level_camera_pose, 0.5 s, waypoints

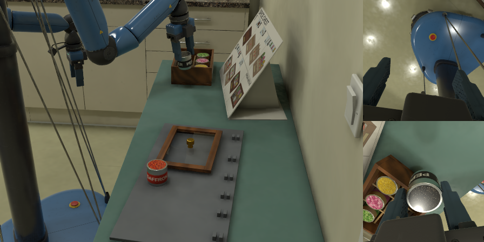R 13 552 1580, 14 99 10, -72 17 -67, 50. L -416 715 1742, 0 100 0, 40 0 -92, 94. Base. Camera 1542, 0 46 89, 100 -1 0
R503638645514599510428517433050 L396679686500600500540500408094 B500500500

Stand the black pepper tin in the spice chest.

R507638697500600500423500436040
